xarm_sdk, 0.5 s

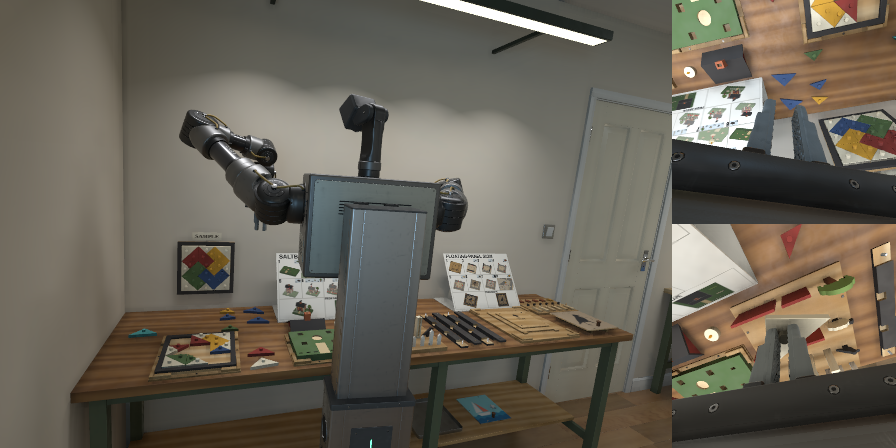R 525 -261 1037, 0 0 -100, -4 -100 0, 10. L 424 298 1217, -1 0 -100, 29 96 0, 19. Base. Camera -894 268 1434, 97 -19 -14, -18 -98 8
right.set_servo_cartesian([524.5, -260.6, 1036.9, -179.8, 0.3, -2.1])
right.set_gripper_position(79)
left.set_servo_cartesian([424.5, 298.3, 1217.0, -179.9, -0.4, 162.9])
left.set_gripper_position(150)
base.move(0.0, 0.0, 0.0)

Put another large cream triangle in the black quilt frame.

right.set_servo_cartesian([521.7, -258.2, 1038.8, -180.1, -0.1, -2.2])
right.set_gripper_position(0)
left.set_servo_cartesian([419.1, 301.1, 1218.7, -179.9, -0.1, 162.9])
base.move(-100.8, -8.4, 9.9)
